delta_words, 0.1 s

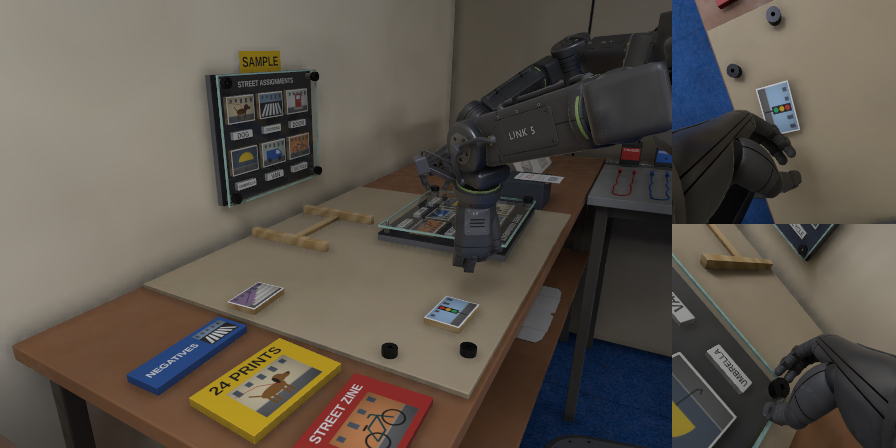R 263 333 1276, 3 100 -1, -94 3 33, 31, tips 12 18 104, 20 62 106, 5 61 105, -8 34 52, -18 33 47. L 192 293 721, 12 61 79, 4 -79 61, 14, tips 13 -26 104, 20 -52 105, 6 -53 106, -8 -34 55, -18 -33 50. Base. Camera 394, -1 32 95, 100 2 0

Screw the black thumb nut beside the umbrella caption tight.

R left 1 up 2 away 3 ccw 25 tipleft 1 open 1t500499500i501500500m500500500r500500501l500500501 L right 0 tipaway 0t500500500i500500500m500500500r500500500l500500500 B500500500
